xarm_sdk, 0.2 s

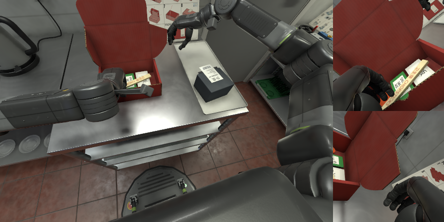R 632 -233 933, 16 21 -96, 59 76 26, 32, tips 15 23 124, 21 70 125, 4 71 125, -13 71 122, -28 73 109. L 474 25 890, 31 -4 -95, -95 10 -31, 26, tips 15 -27 124, 21 -67 126, 4 -67 125, -13 -68 121, -27 -70 109. Base. Head -17 52. Camera 137 -25 1260, 47 -18 -86, -29 -96 4
right.set_servo_cartesian([631.6, -232.6, 932.7, 164.8, -0.3, 142.2])
right.set_gripper_position(285)
right.move_thumb(14.8, 23.3, 124.5)
right.move_index(20.6, 70.2, 125.2)
right.move_middle(4.2, 70.6, 125.4)
right.move_ring(-12.6, 70.7, 121.6)
right.move_little(-27.5, 72.7, 109.4)
left.set_servo_cartesian([474.3, 24.6, 889.8, -162.1, -0.5, -95.9])
left.set_gripper_position(226)
left.move_thumb(14.6, -26.6, 124.4)
left.move_index(20.9, -67.0, 125.8)
left.move_middle(4.1, -67.3, 125.0)
left.move_ring(-12.6, -67.7, 121.5)
left.move_little(-27.3, -70.2, 109.1)
base.move(0.0, 0.0, 0.0)
head.move(-17.0, 51.5)

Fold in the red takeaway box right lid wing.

right.set_servo_cartesian([660.1, -230.7, 931.9, 164.9, -0.1, 142.2])
right.move_thumb(14.6, 22.5, 123.9)
right.move_index(20.6, 70.2, 125.1)
right.move_middle(4.1, 70.7, 125.4)
right.move_ring(-12.6, 70.2, 121.1)
left.set_servo_cartesian([474.0, 25.8, 868.5, -162.2, -0.2, -96.0])
left.set_gripper_position(228)
left.move_thumb(14.7, -26.5, 124.4)
left.move_index(20.9, -67.1, 125.8)
left.move_middle(4.1, -67.2, 125.0)
left.move_ring(-12.6, -67.6, 121.5)
left.move_little(-27.3, -70.0, 109.0)
